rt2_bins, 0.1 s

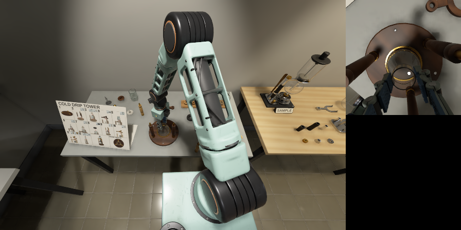R 447 183 835, 0 -1 -100, 86 -51 1, 43. Base. Camera -8 132 1575, 58 -2 -82, -4 -100 0

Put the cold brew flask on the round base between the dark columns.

0 128 128 127 128 128 129 188 128 128 128
